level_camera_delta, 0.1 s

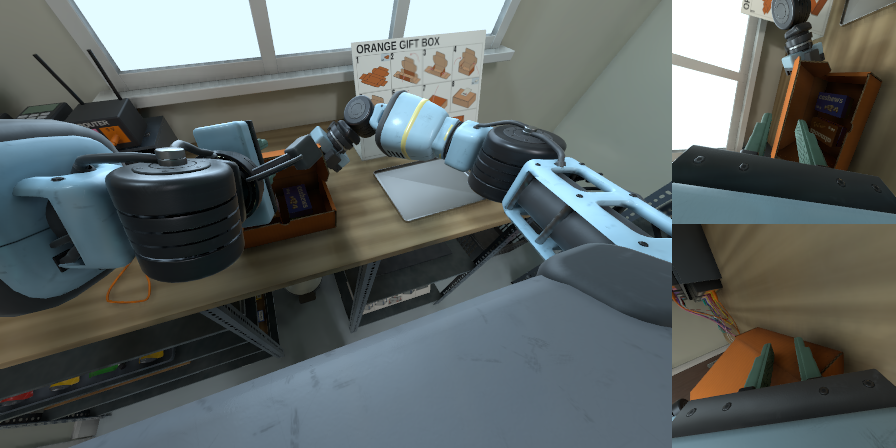R -92 397 461, -74 63 -22, 60 77 19, 30. L -112 217 288, -3 44 90, 15 89 -43, 34. Base. Head -18 53. Camera 446, 0 80 60, 100 0 0

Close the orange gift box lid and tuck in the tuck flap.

R500500500 L506479516468495489500 B500500500 E500500
